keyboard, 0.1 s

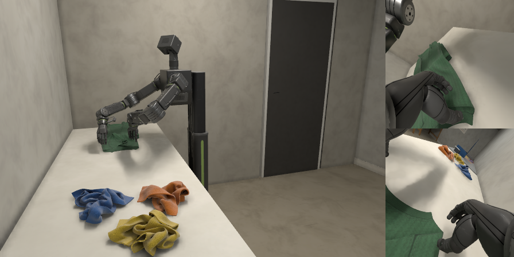R -592 506 1714, 1 100 0, 21 0 -98, 43, tips 13 12 104, 17 68 105, 3 68 105, -11 69 102, -23 70 92. L -402 505 1764, 0 100 1, 36 1 -93, 45, tips 13 -11 105, 18 -68 105, 3 -69 105, -11 -69 102, -22 -68 93. Base. Camera 1372, 0 24 97, 100 2 0

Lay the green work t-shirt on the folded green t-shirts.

R> f2 L> f1 x1 little 0 4 1
